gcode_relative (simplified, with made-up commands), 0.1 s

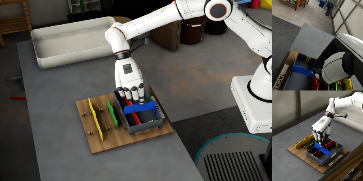R 623 19 120, -19 7 -98, -8 99 9, 0, tips 21 56 176, 24 73 178, 9 64 89, -15 61 80, -31 59 73. Base. Camera 745 1102 1175, -7 -73 -68, -100 9 0

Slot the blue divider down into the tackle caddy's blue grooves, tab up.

G91 G1 X0.3 Y0.2 Z-1.6 A-0.1 B0.4 C0.0 S0.6
